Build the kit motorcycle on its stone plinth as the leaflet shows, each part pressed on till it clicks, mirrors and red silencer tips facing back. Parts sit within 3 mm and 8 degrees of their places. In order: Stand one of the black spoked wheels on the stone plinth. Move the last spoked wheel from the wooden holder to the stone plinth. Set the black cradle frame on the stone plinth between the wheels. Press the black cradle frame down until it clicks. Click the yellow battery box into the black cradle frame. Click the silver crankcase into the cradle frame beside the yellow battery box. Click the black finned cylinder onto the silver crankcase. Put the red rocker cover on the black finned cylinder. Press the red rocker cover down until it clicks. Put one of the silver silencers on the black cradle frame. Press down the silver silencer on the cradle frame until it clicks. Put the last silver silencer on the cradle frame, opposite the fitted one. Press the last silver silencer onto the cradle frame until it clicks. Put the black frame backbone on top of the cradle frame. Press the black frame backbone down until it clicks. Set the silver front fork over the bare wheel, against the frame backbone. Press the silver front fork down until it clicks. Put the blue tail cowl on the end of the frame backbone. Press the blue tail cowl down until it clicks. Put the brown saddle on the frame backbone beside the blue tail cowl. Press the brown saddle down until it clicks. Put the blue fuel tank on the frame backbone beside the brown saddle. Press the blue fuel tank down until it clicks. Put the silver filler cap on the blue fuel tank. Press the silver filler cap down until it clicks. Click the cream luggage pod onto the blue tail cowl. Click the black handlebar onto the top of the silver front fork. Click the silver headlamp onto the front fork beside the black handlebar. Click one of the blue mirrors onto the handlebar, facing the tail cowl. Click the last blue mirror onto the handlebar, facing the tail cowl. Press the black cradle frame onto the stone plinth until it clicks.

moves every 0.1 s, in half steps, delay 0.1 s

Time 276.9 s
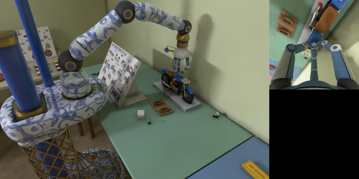C532 R560618490500600501589499546017t500484646i514508647m485508647e486532464

Rt500505500i496497500m504498500
Ri496497500m504498500
Rt500505500i495497500m504497500
Rt500505500i495497500m504497500
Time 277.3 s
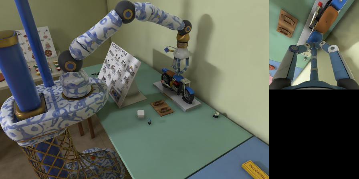C532 R560618490500600501589499546006t500489646i509505647m490506647e486532464

Rt500505500i495497500m504497500
Rt500505500m505497500
Rt500502499i496498498m503499499
Rt500505498i493496496m506497497
Rt500506497i492495496m506496496
